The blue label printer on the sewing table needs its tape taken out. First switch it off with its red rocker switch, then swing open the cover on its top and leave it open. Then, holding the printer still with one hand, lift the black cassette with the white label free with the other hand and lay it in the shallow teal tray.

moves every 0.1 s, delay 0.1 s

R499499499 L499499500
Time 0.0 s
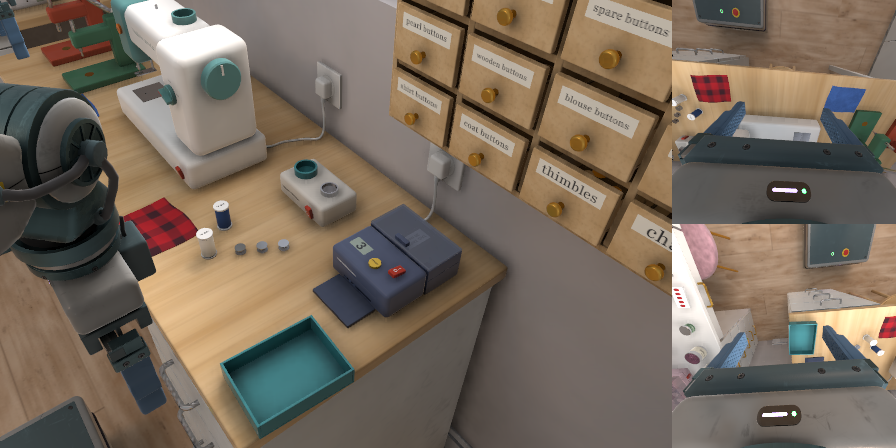C543 R452603318500600500440500580110e431529232 L352610487500600500440500580110e290490474

R499501499 L499501500
R499507499e500506501 L499507500e502508500
R499515499e500514501 L499515499e501516500
R499523500e500522501 L499524499e501524501
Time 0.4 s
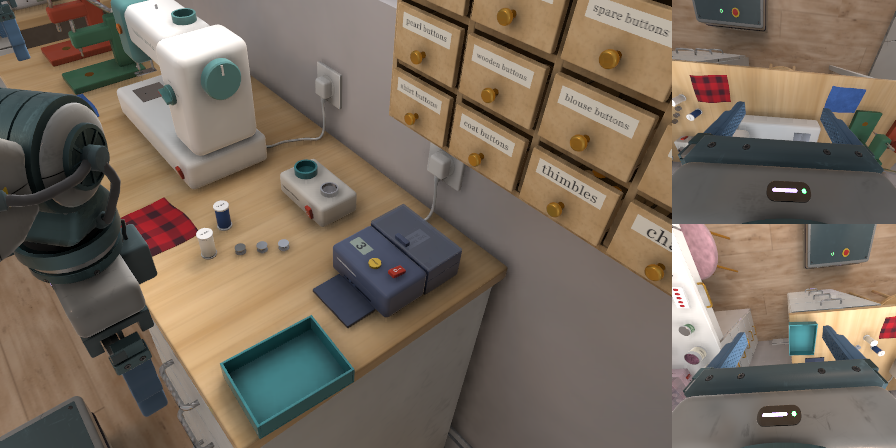C543 R452605318500600500440500580110e431530232 L352612487500600500440500580110e290491474

R499529500e502528501 L499530500e503528502
R499530500e502529501 L499531500e503529503
R499529499e502528501 L499529500e503529502
R499526499e500525501 L499526500e501526500
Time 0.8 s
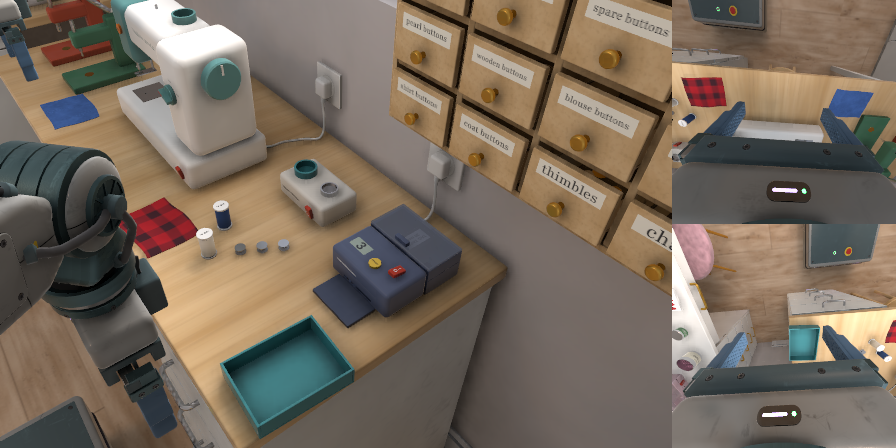C543 R452615318500600500440500580110e432540232 L352622487500600500440500580110e291500475

R498525499e500525501 L498525499e501526500
R498524499e500524501 L498524499e500526500
R498524499e500524501 L499524499e501526500
R499523499e499523501 L499523500e501525499
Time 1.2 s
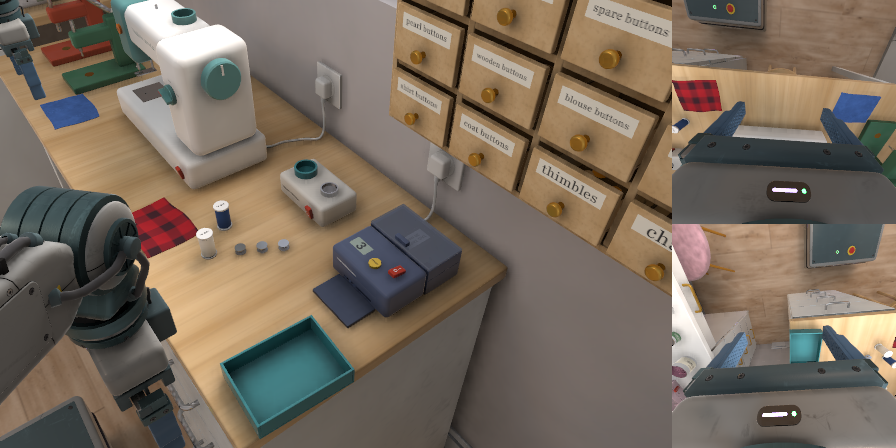C543 R452624318500600500440500580110e432549232 L352631487500600500440500580110e291509475

R499519499e498519502 L499519500e499524497
R499512499 L499512500e498516497
R499504499
hold
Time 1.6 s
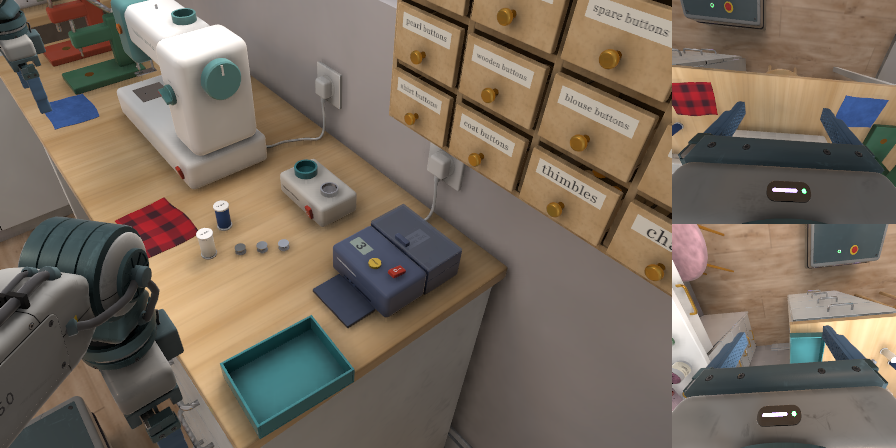C543 R452630318500600500440500580110e431557232 L352638487500600500440500580110e290517474

hold
hold
hold
R500500499
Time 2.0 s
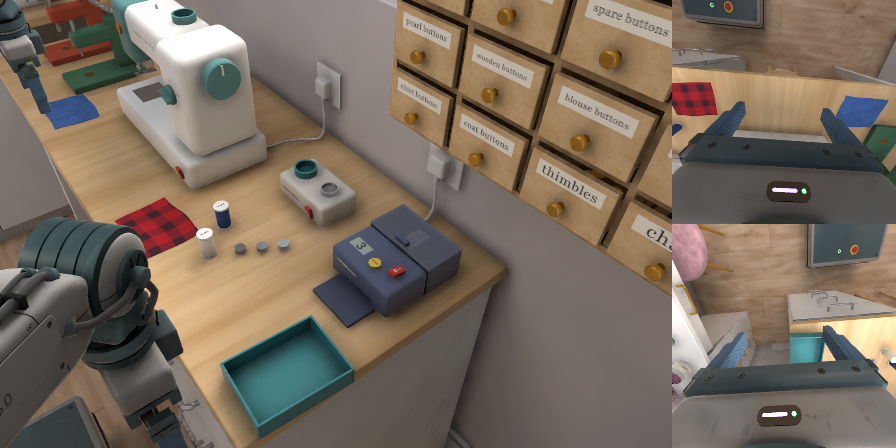C543 R452630318500600500440500580110e431557232 L352638487500600500440500580110e290518474

R502500498499501498500
R507502496498504495500
R514503493496506491500
R521505491495508488500
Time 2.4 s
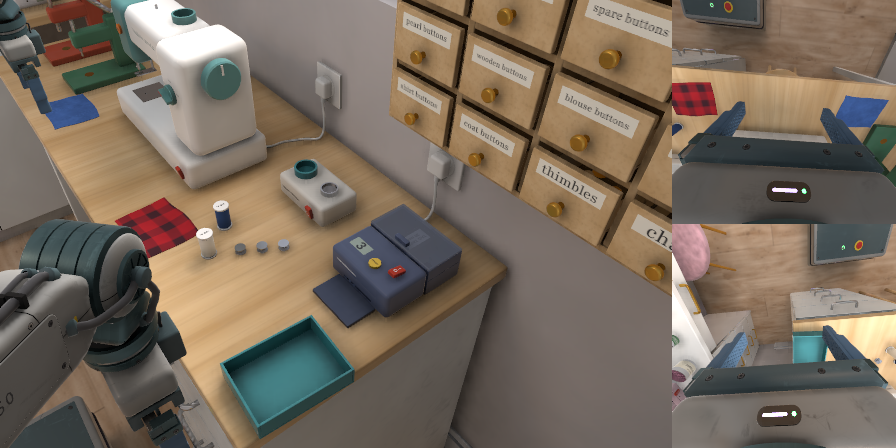C543 R454631317503600498442503581110e431557232 L352638487500600500440500580110e290518474

R527505489493510485500
R533505489493511481500
R537502489493512477500
R541500491495511474500
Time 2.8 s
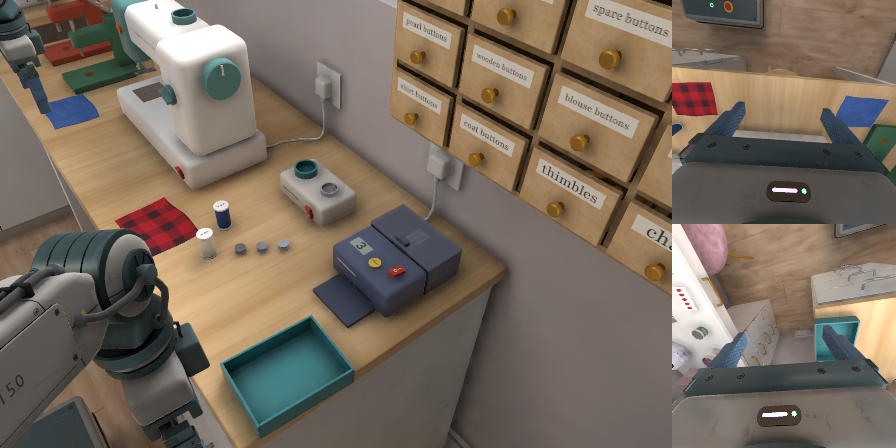C543 R464633314521597489454519587110e432552235 L352638487500600500440500580110e290518474

R543497493496510472500
R545494498499508470500
R544492504501505469500
R542490512504501469500
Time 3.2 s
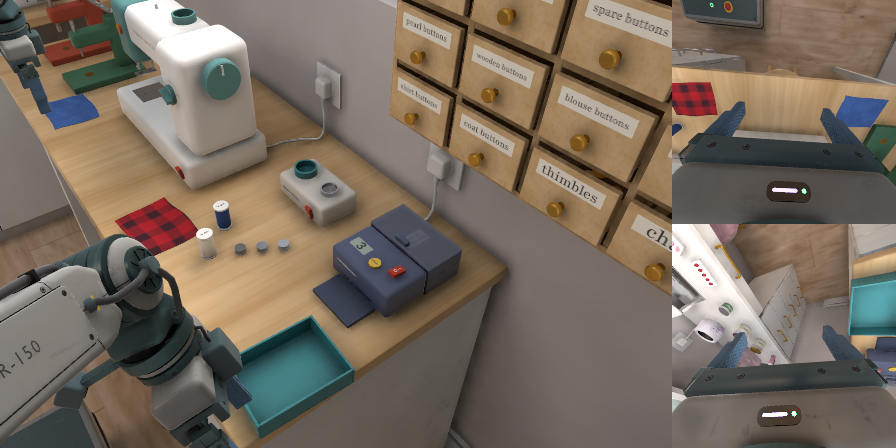C543 R480633312550585482474535590110e435544243 L352638487500600500440500580110e290518474

R538489521506497470500
R532489530509493472500
R525491538512490475500
R517495544514486479500
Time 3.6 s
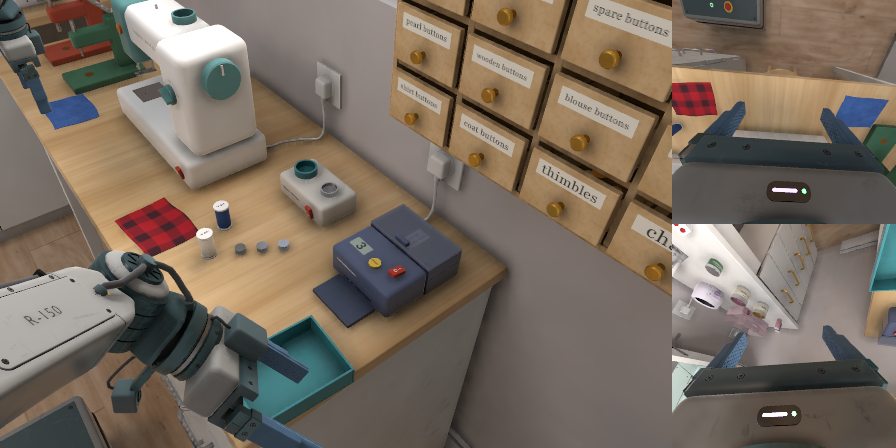C543 R493629320576564490483535592110e440537254 L352638487500600500440500580110e290518474

R509498548515484484500
R501502551516481488500
R493506552515480492500
R487509550515480496500
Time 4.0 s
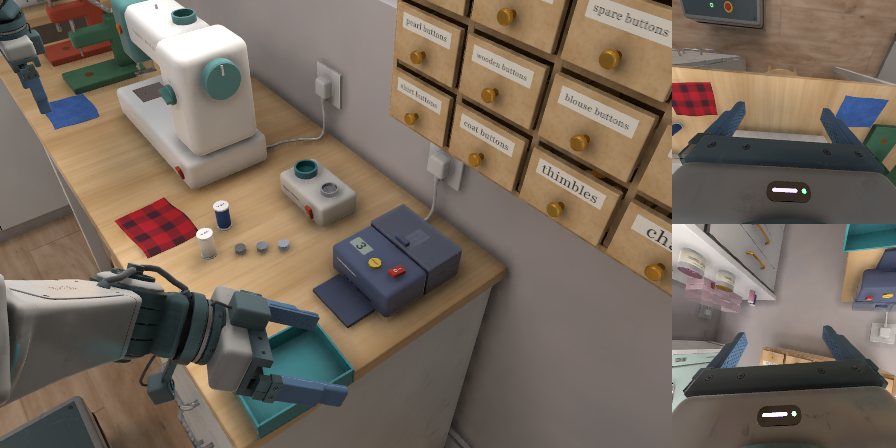C543 R496629336586548515471522593110e445534268 L352638487500600500440500580110e290518474

R482511546513481499500
R480512541512482501500
R478512535510484502500
R480511528508486503500
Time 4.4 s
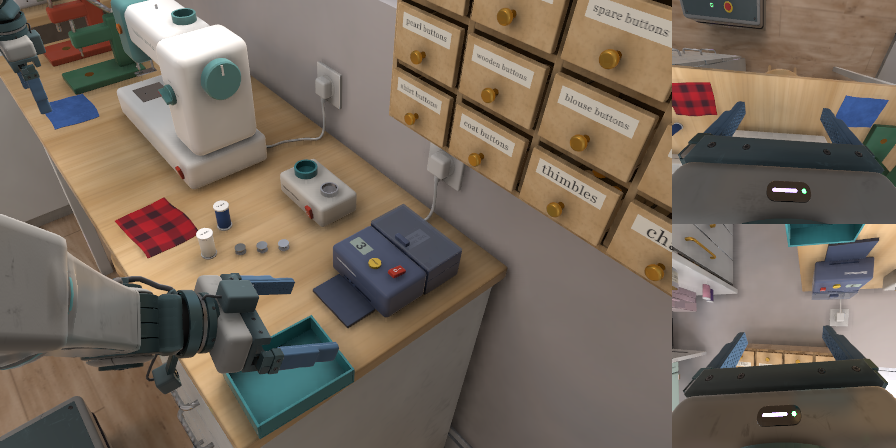C543 R490634352581543541452509587110e450533280 L352638487500600500440500580110e290518474

R482509522506489504500
R487506515504492503500
R491503508
hold
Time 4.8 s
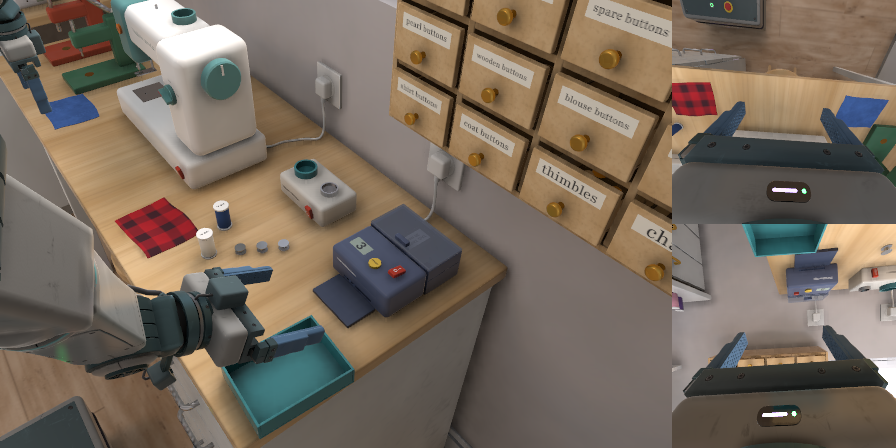C543 R485637359573542553441501581110e453534286 L352638487500600500440500580110e290518474

R498499500501499500500
hold
hold
hold
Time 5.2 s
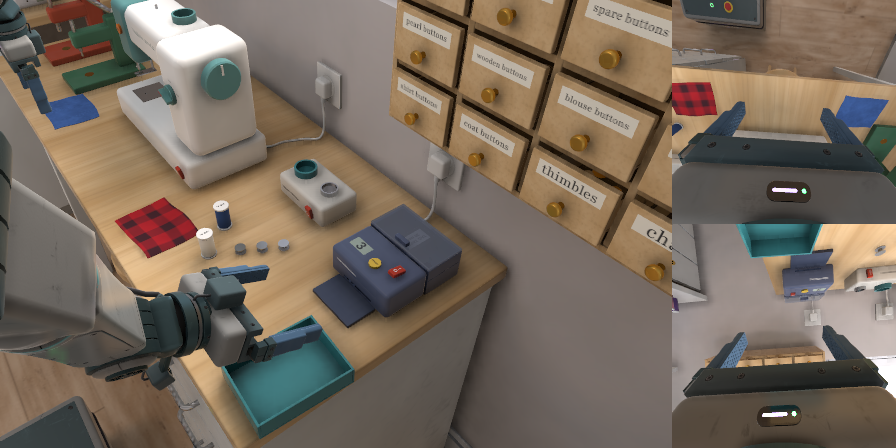C543 R484637360573542554440500580110e453535287 L352638487500600500440500580110e290518474

hold
hold
R499498499
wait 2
R499498499
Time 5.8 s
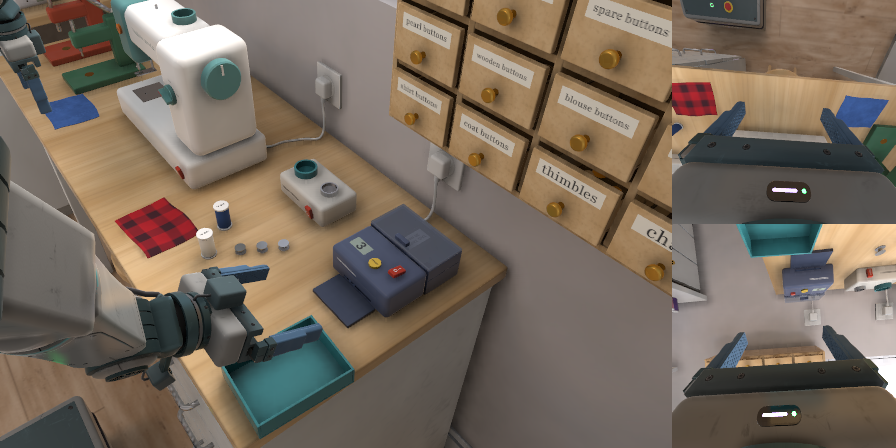C543 R484637360573542554440500580110e453535286 L352638487500600500440500580110e290518474

hold
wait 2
R500498499
R502497496500501499500
R506494492499503498500
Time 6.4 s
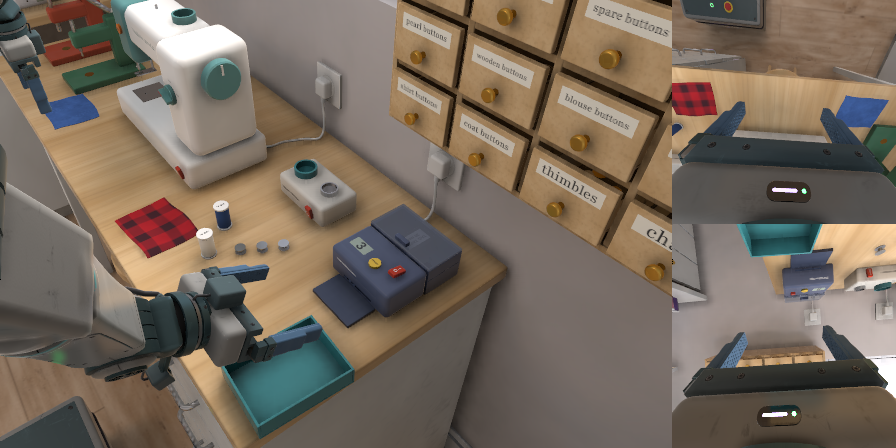C543 R484637360573542554440500580110e453535286 L352638487500600500440500580110e290518474

R511491487499505497500
R515489481498507496500
R518487476497509495500
R521486471497510495500
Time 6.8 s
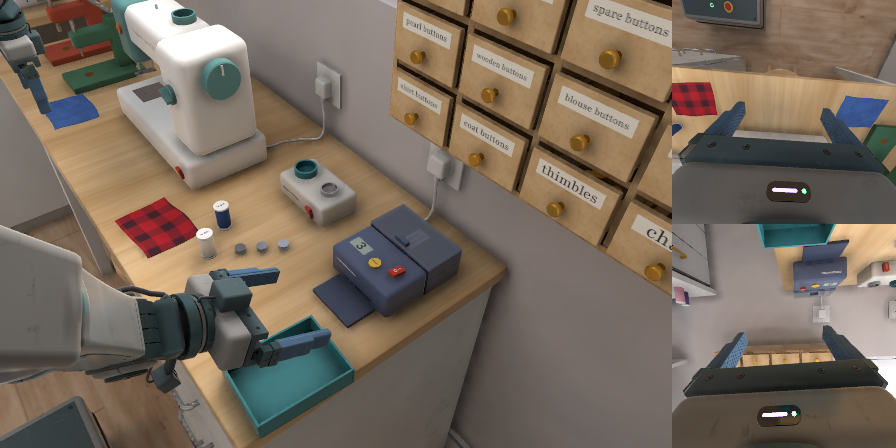C543 R488634355577540549445504583110e452536280 L352638487500600500440500580110e290518474

R522486466496511495500
R522487462495513496500
R521489458494514497500
R519493457494514499500
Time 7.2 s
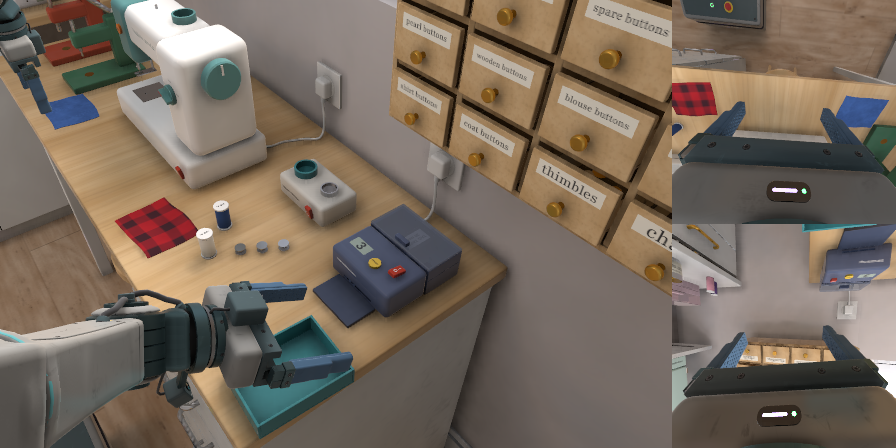C543 R496630344585538536457511590110e449542264 L352638487500600500440500580110e290518474

R516497457494513501500
R512502458494512504500
R508507462494511507500
R503512467494509509500
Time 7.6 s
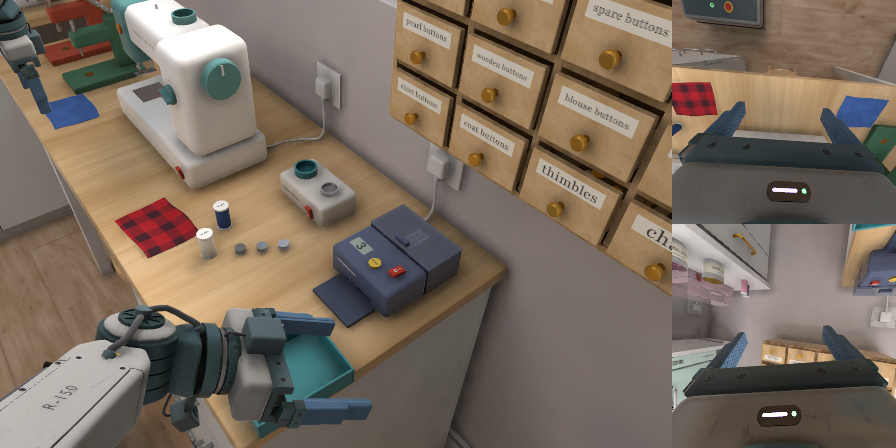C543 R502629330589542520471517594110e444555246 L352638487500600500440500580110e290518474

R499516474495506511500
R495520481496503513500
R492523489498499514500
R489524497499496515500e487572480
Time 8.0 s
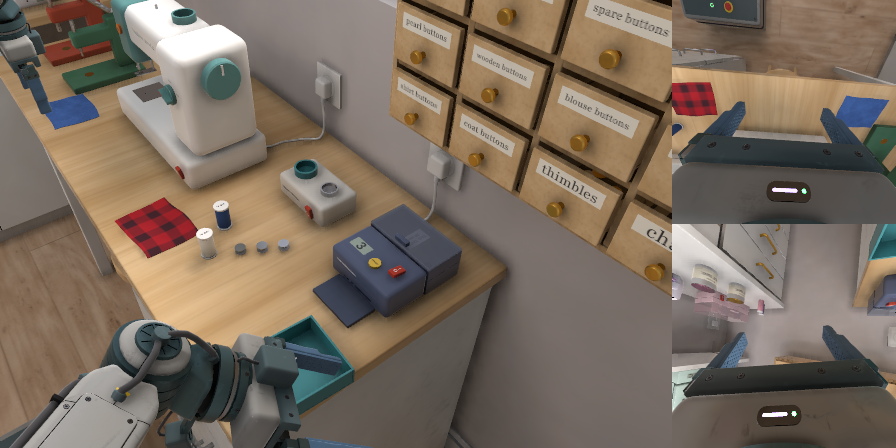C543 R502636321583555511475519595110e438574232 L352638487500600500440500580110e290518474

R487523505500493515500e489571487
R485521512500491514500e490563495
R484518518502489512500e492563501
R483516522503488511500
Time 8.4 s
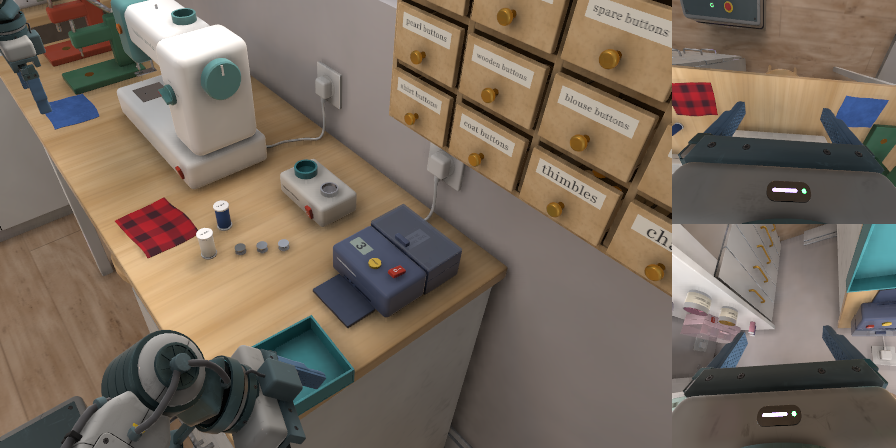C543 R498644323571568517464514592110e434598227 L352638487500600500440500580110e290518474

R484512524503487510500
R485510524504487508500
R486506524504488507500
R488503521504489505500
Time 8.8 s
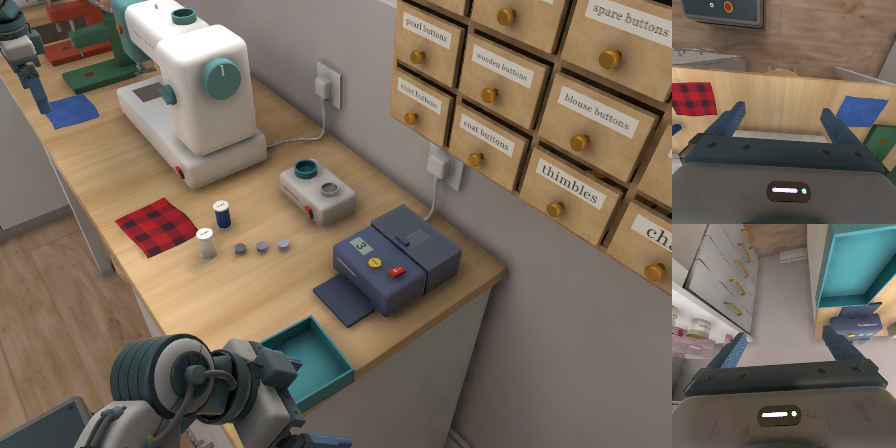C543 R493649331559575530449506586110e432617230 L352638487500600500440500580110e290518474

R490501518503491504500
R492501513502493502500
R495500508
hold
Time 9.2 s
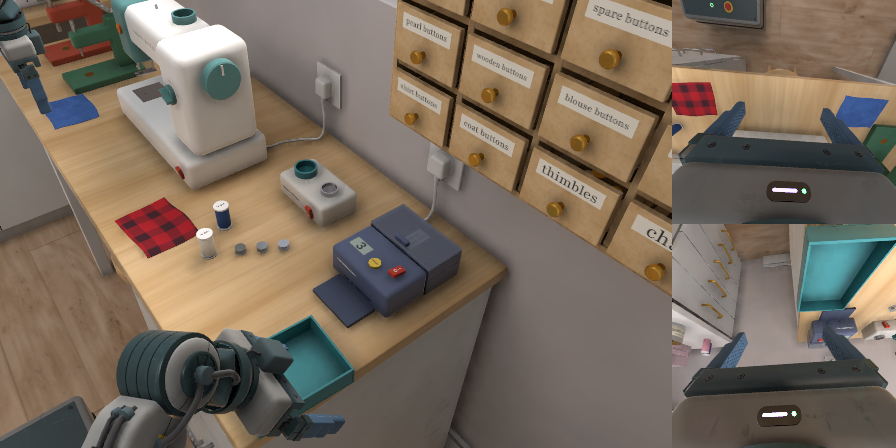C543 R490650337552577538440501580110e431626233 L352638487500600500440500580110e290518474

hold
hold
R501498504
R504498509500500501500
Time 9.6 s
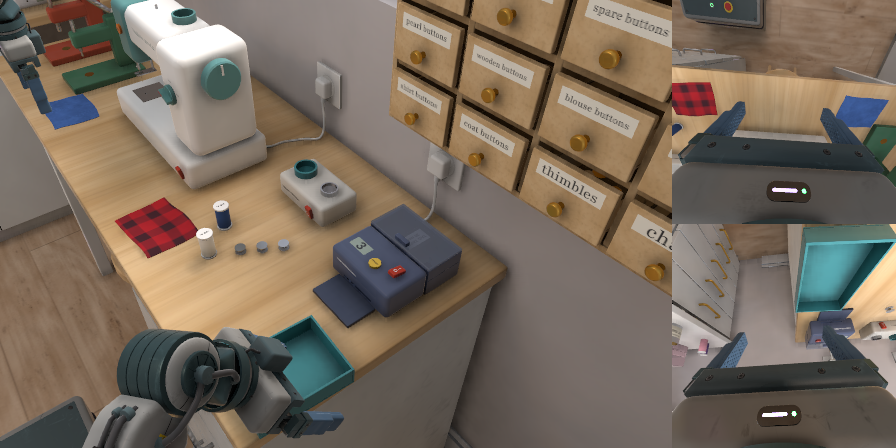C543 R490650338552577538440501580110e431628234 L352638487500600500440500580110e290518474

R510499520 L499499500
R515499530499500502500
R521499541498500502500
R524499550498500503500
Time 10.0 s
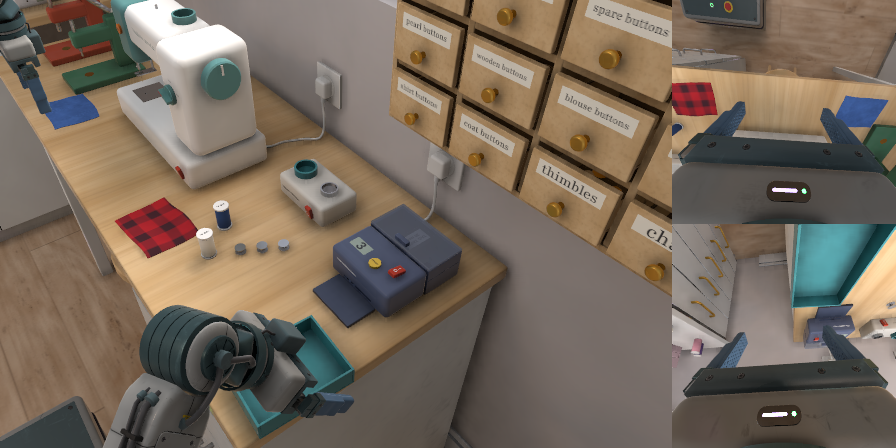C543 R494650345550578538440500580110e432647248 L352638487500600500440500580110e290518474

R526499555498500503500
R526498556497501503500
R526497556497501503500
R527497556497501503500
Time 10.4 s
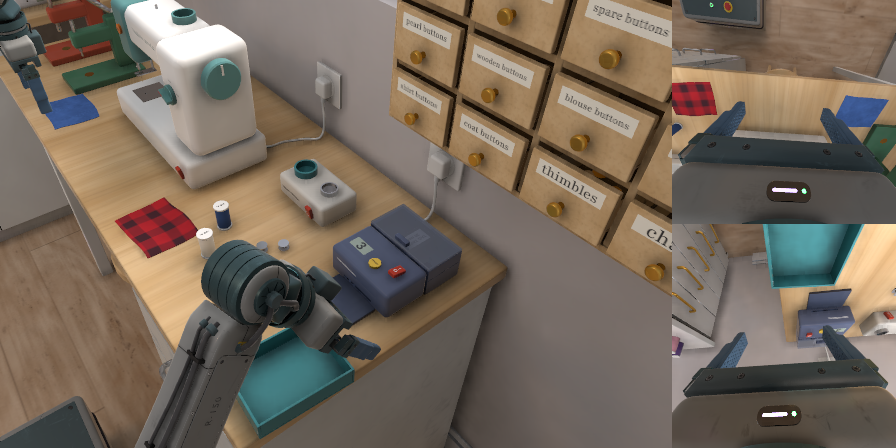C543 R503650364547581536440500580110e435667288 L352638487500600500440500580110e290518474

R528498555497500503500
R528499554
R525499550498500502500
R522499544498501502500
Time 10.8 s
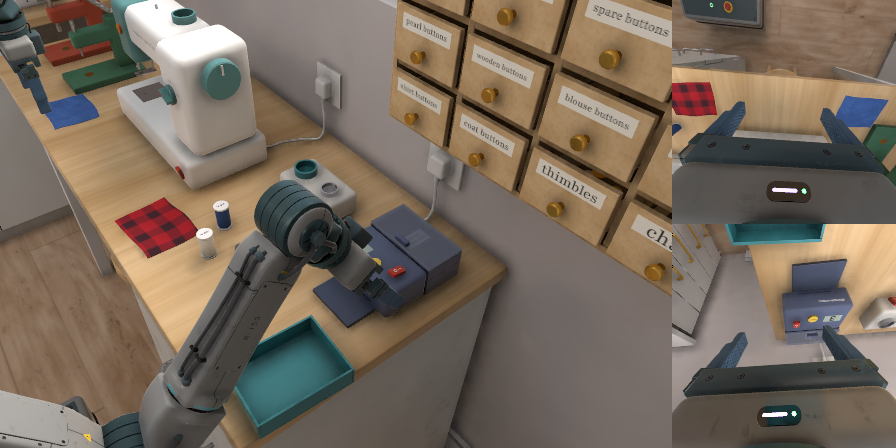C543 R512650383544583534439500580110e437666320 L352638487500600500440500580110e290518474

R517498532
R512498521
R507499509
hold
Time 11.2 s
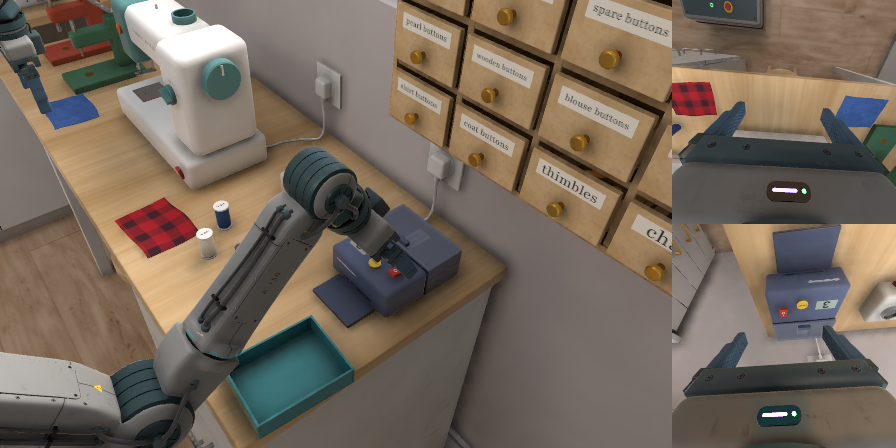C543 R517650395542585532440500580110e438661335 L352638487500600500440500580110e290518474

hold
R500499498500500500500
R500499499
R500499499500500500460
R501502500500500500460
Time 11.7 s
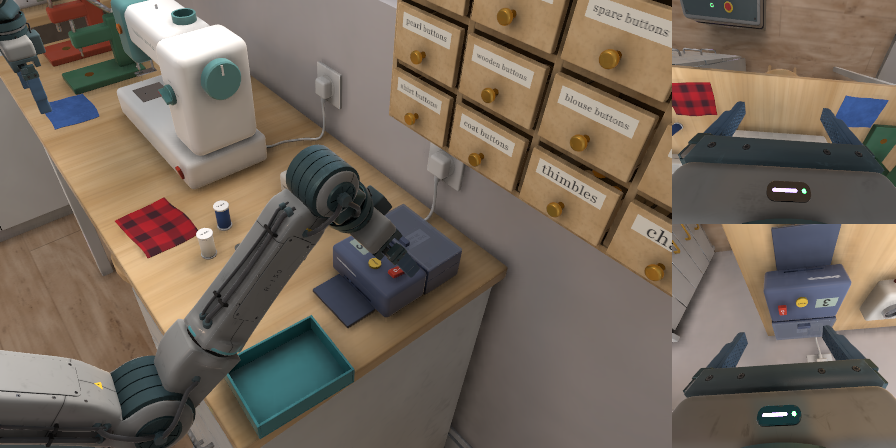C543 R518650395542585532440500580110e438660336 L352638487500600500440500580110e290518474

R503505501500500500460
R505509502499500501500
R506511503
R507512504499500501460
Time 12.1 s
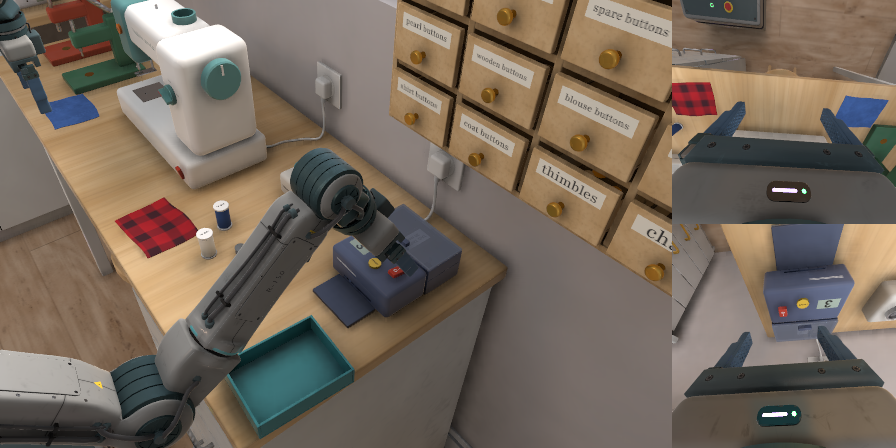C543 R519652396542585531440500580085e438660337 L352638487500600500440500580110e290518474

R507513504500500501460
R506513504500500501460
R506514504500500501460
R505515503499500501460
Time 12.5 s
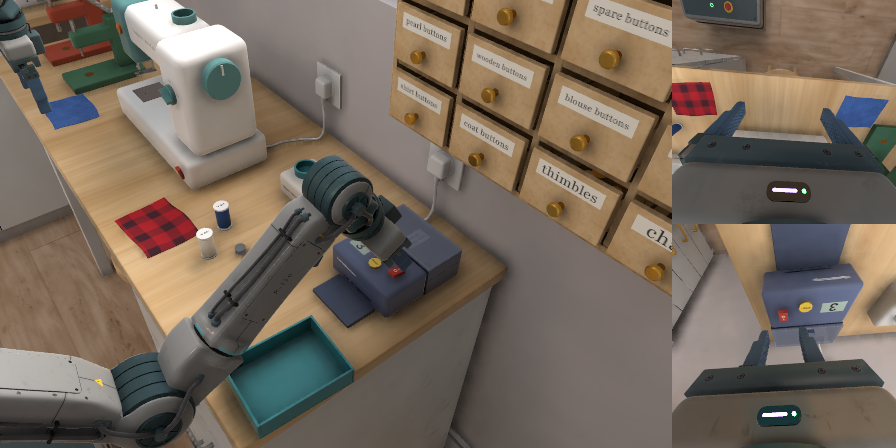C543 R522657398541586531440500580032e438660337 L352638487500600500440500580110e290518474

R504515503499500501476
R503515502
R501515501
R500514499
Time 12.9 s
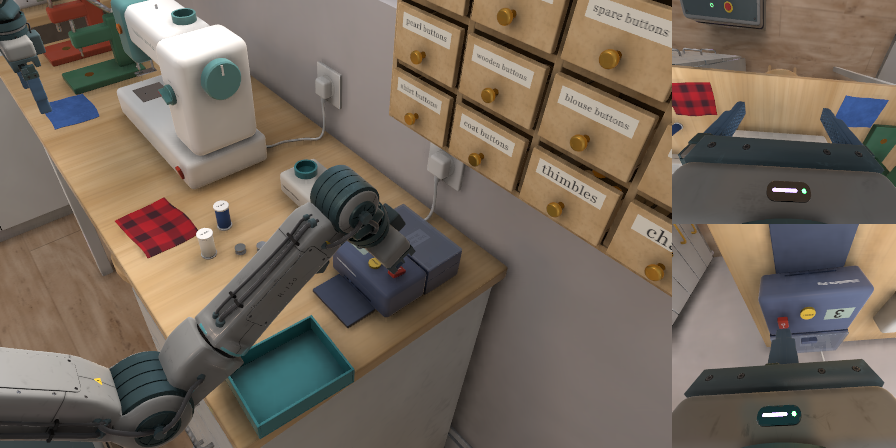C543 R523663399540587530440500580000e438660338 L352638487500600500440500580110e290518474

R500511499
R500507499
R501505500
R501498501
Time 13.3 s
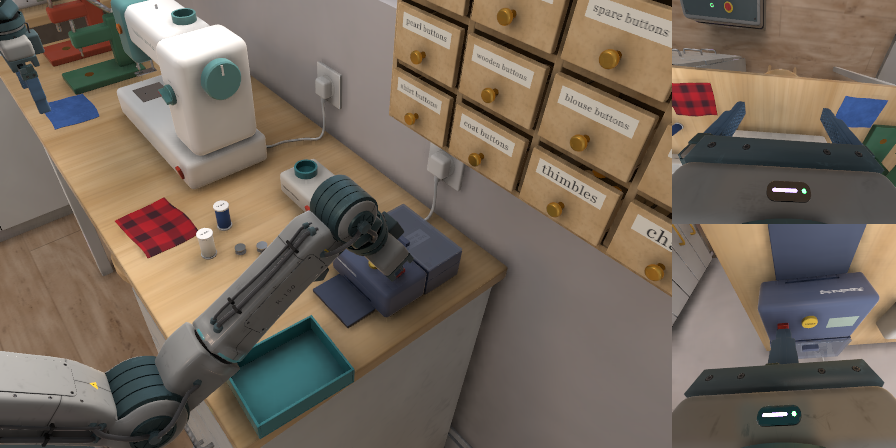C543 R523666399540587530440500580000e436662337 L352638487500600500440500580110e290518474

R502493502500500500540
R504485511500500500540
R506479522500500500540
R507481533500500500540
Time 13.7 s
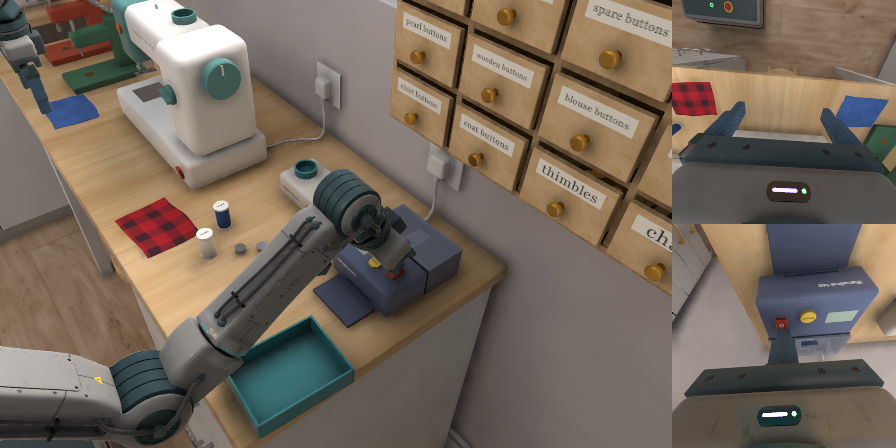C543 R524664401540587530440500580000e437660339 L352638487500600500440500580110e290518474

R508489539500500500540
R507495535500500499538
R506498526
R503498513
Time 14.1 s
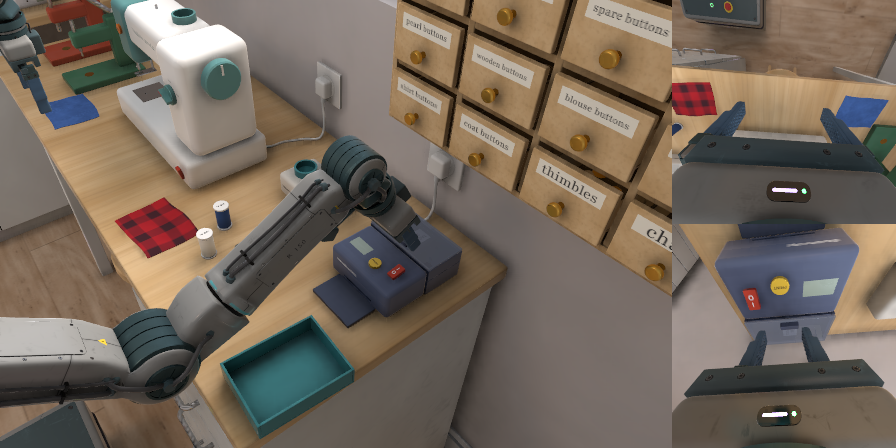C543 R527660414540587529440501580051e439652349 L352638487500600500440500580110e290518474

R501498505501500500500
hold
hold
R500499498
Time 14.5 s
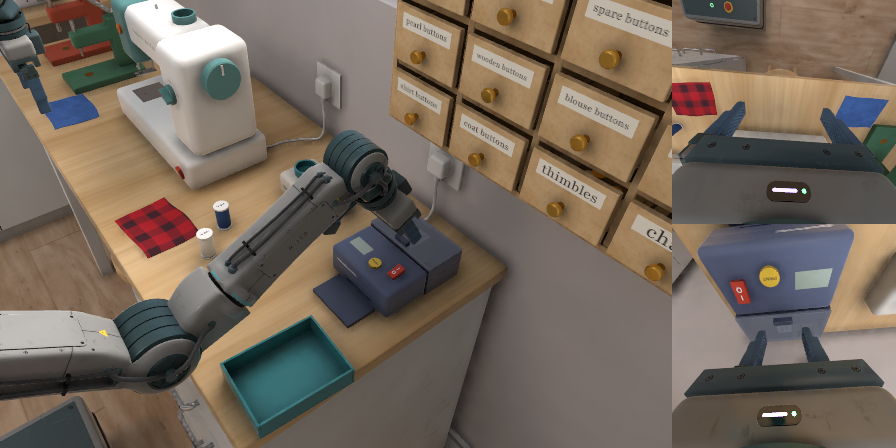C543 R527660416540587530440500580051e439650352 L352638487500600500440500580110e290518474

hold
hold
hold
R500499498
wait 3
R500502499
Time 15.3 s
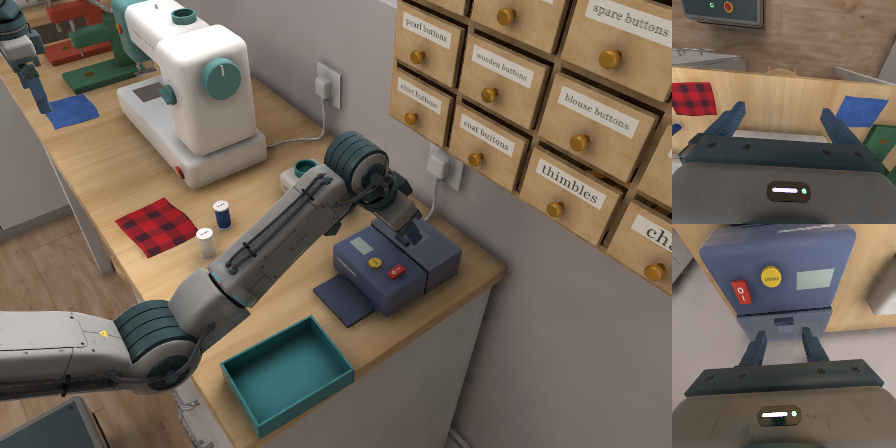C543 R528660416540587530440500580051e439651352 L352638487500600500440500580110e290518474

R501505500
R502509500
R502511501
R501511500
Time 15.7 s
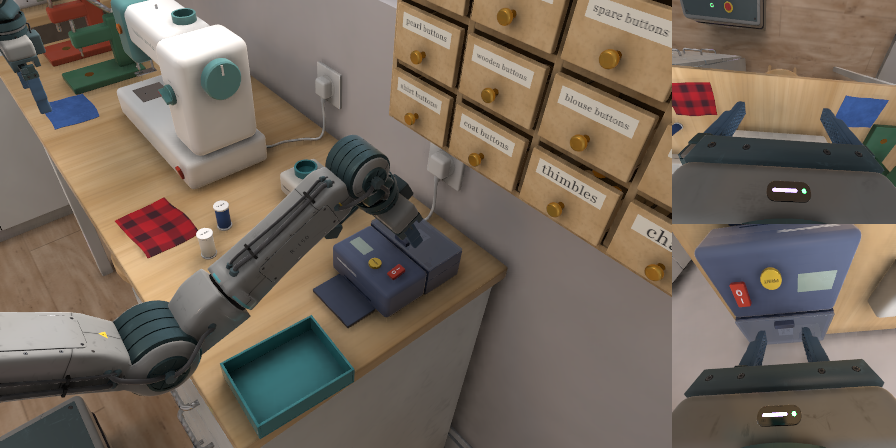C543 R528662416540587530440500580051e439651352 L352638487500600500440500580110e290518474

R500509500
hold
R500501499
R500499499
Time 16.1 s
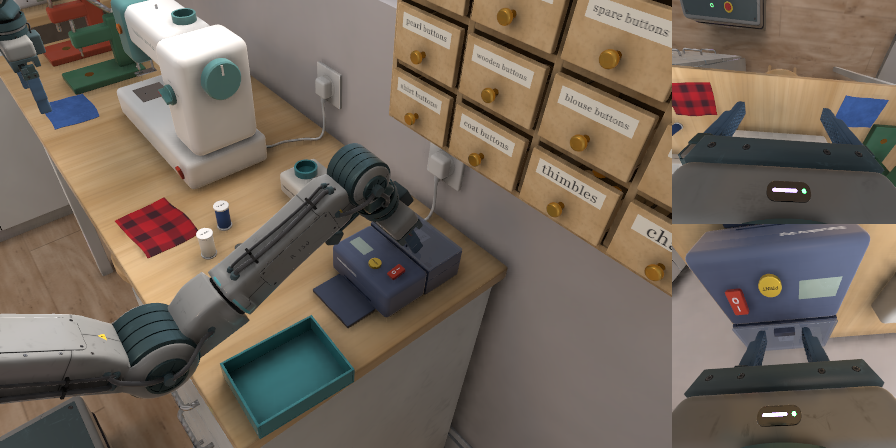C543 R528666417540587530440500580051e438652351 L352638487500600500440500580110e290518474

R500499499500500500474
hold
hold
hold
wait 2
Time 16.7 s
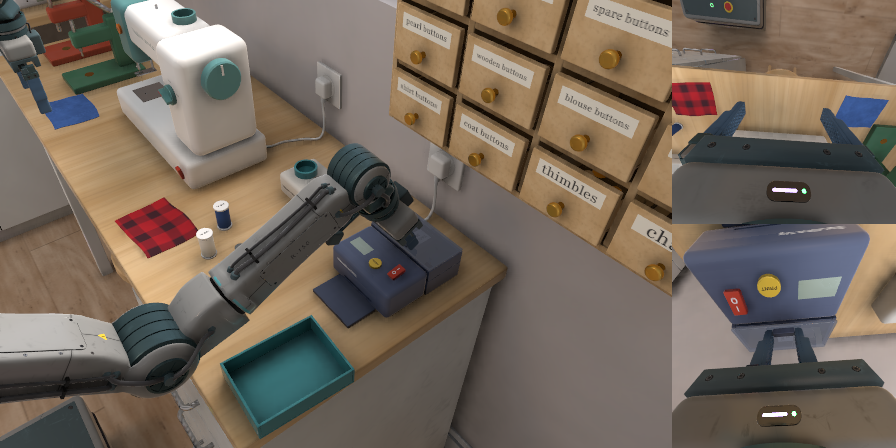C543 R529666417540587530440500580030e438652351 L352638487500600500440500580110e290518474

hold
R500498498500500500494
R500496499
R501493499501500499500
R502486501501500498500
R505477503502500497500
R508472505503500496500
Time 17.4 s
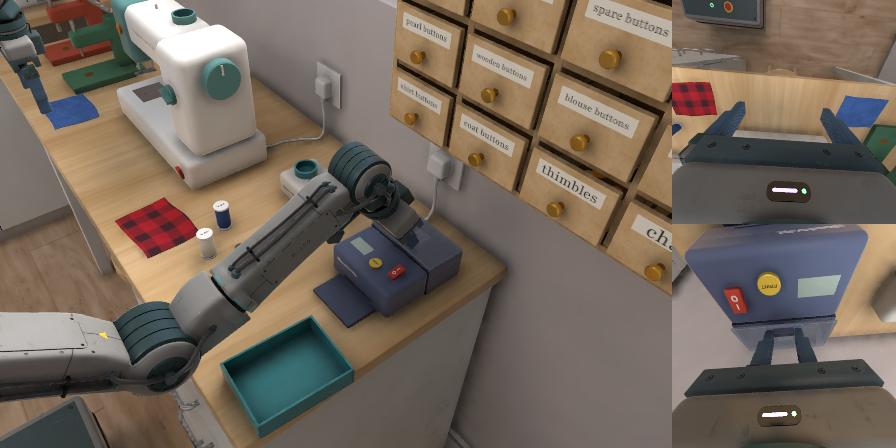C543 R529665417540587530440500580030e439651352 L352638487500600500440500580110e290518474

R511471507503500496500
R511475508503500496500
R510481506502500497504
R506486504
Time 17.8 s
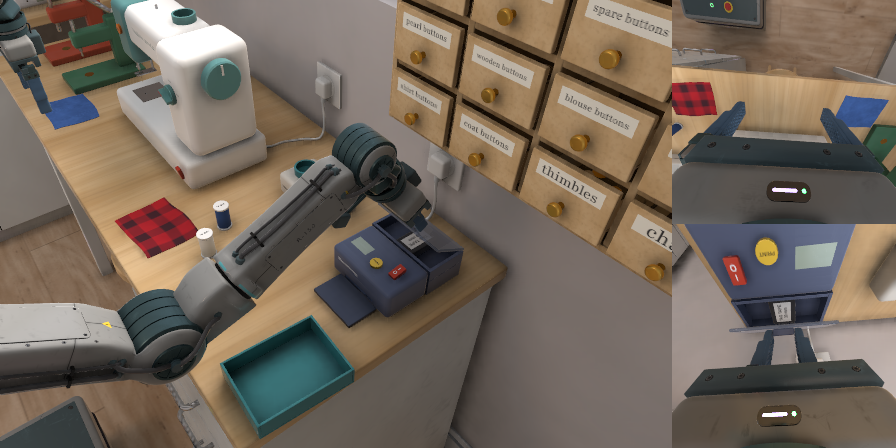C543 R532656419543584532440500580030e441646354 L352638487500600500440500580110e290518474

R503491501501500498500
hold
hold
R499496499501500499500
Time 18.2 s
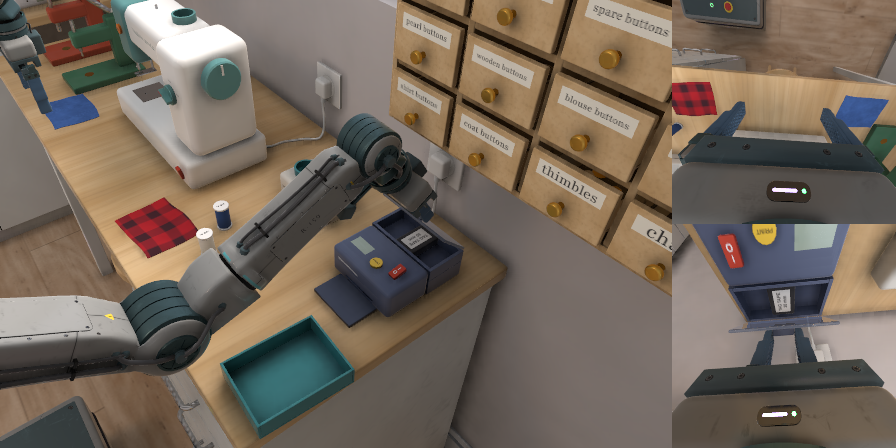C543 R534653421544584533440500580030e442644355 L352638487500600500440500580110e290518474

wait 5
R498496499
hold
hold
hold
R499498499500500500514
hold
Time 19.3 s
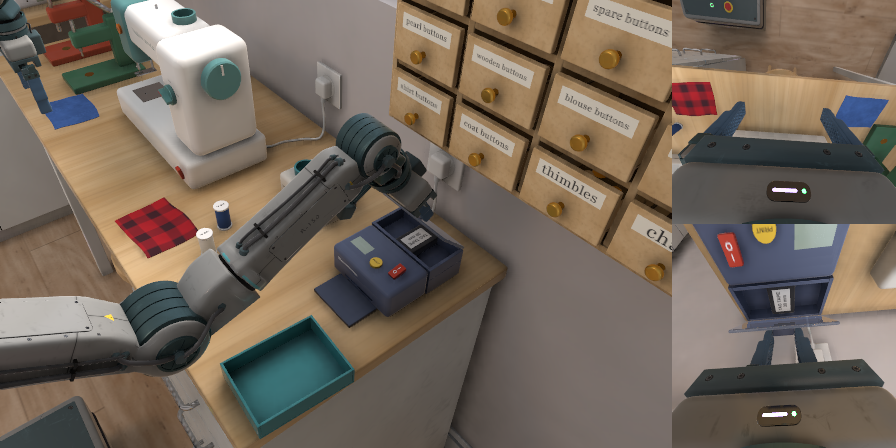C543 R534653421544583533440500580030e442644355 L352638487500600500440500580110e290518474

R499497499
hold
hold
hold
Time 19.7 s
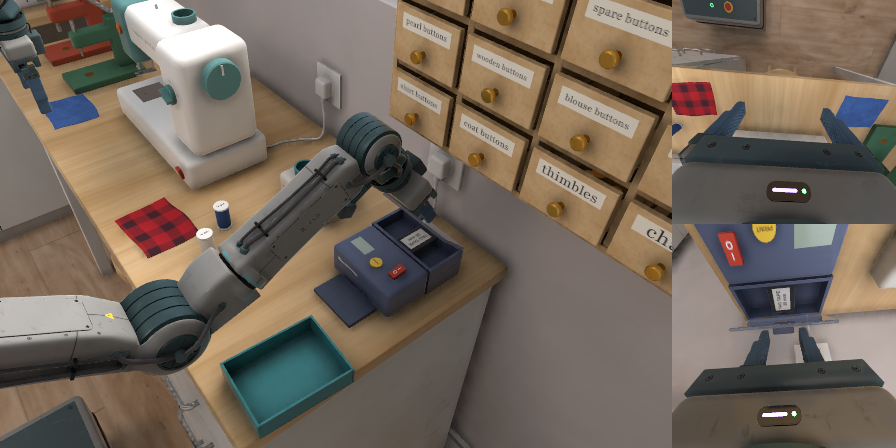C543 R534653421544583533440500580044e442644355 L352638487500600500440500580110e290518474

R498498498500500500524
R495494496
R489490491501500498500
R481488485503500496500
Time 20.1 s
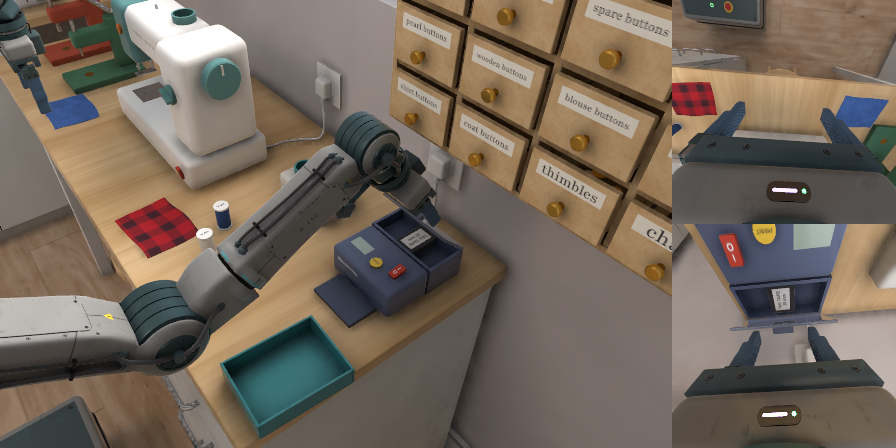C543 R533652421544583533440500580068e442644355 L352638487500600500440500580110e290518474

R476496481505500493500
R475509481508500491500
R483522487509500489500
R495530496510500487500
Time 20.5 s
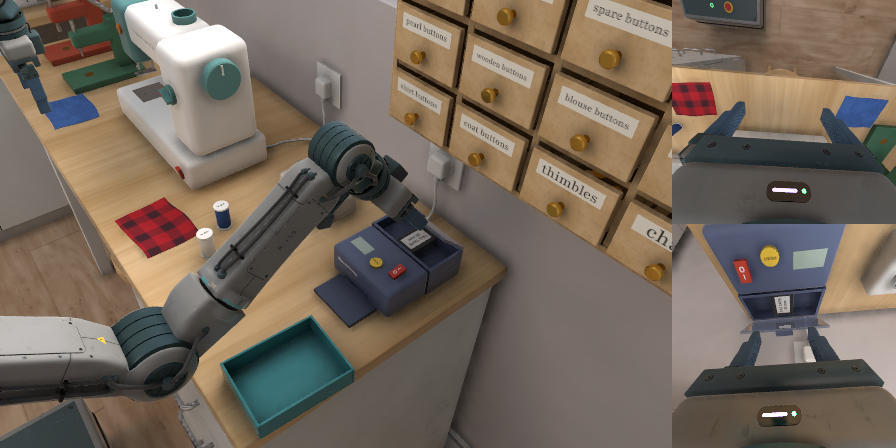C543 R526651415550578537440500580068e437655349 L352638487500600500440500580110e290518474

R509525506509500487500
R520514514508500489500
R526499519507500491500
R528488520506500492500
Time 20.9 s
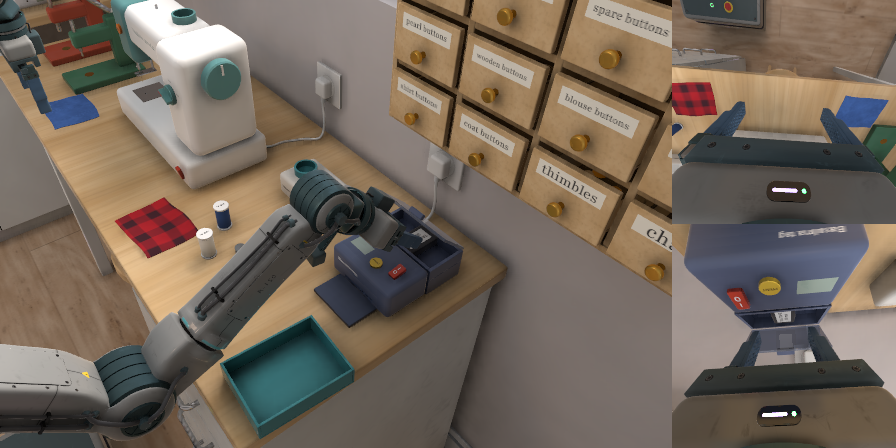C543 R528660416560566545440500580068e429665344 L352638487500600500440500580110e290518474

R527485519505500494500
R524487517503500496500
R521492515
R517495512
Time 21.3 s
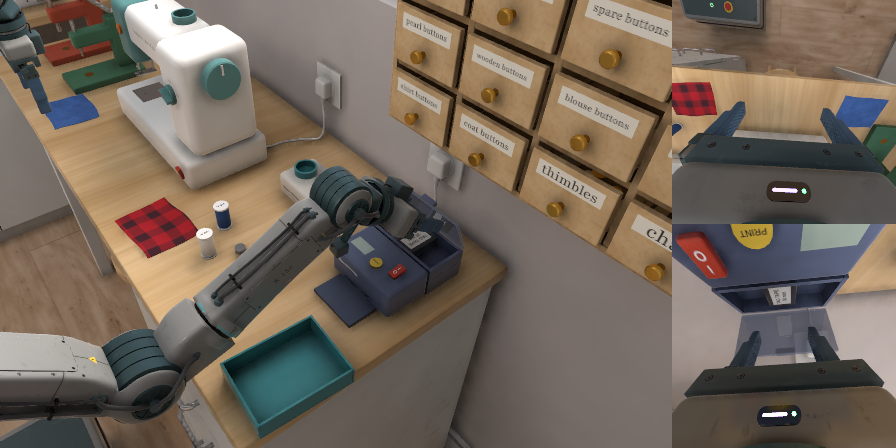C543 R537656423565558549440500580068e434659347 L352638487500600500440500580110e290518474

R511497508
R506498503
R499499498499500502494
R494501494496500505500
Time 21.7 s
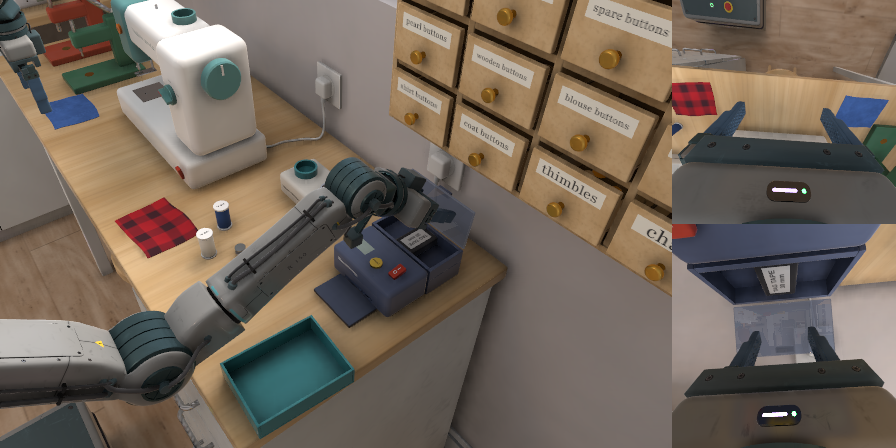C543 R542655427565558549440500580068e436654350 L352638487500600500440500580110e290518474

R487504490493500509500
R482506487490500513500
R479508484489500516500
R478508483488500518500
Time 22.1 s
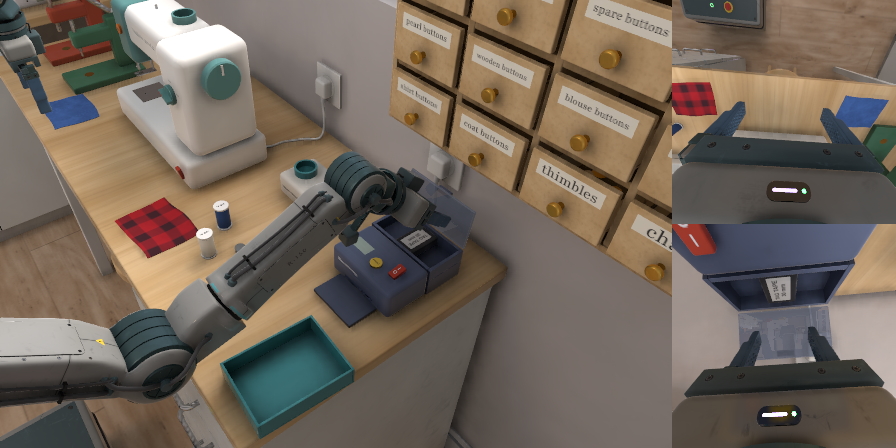C543 R538657425560566545440500580068e437654351 L352638487500600500440500580110e290518474

R479507483488500517500
R481505485489500515500
R486504489492500510500
hold
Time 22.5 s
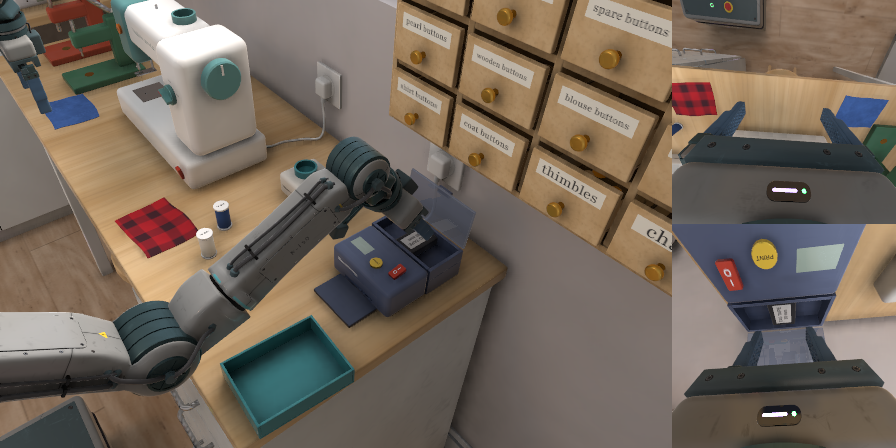C543 R531660419545582534440500580062e439651352 L352638487500600500440500580110e290518474

R497500497498500502500
hold
hold
hold
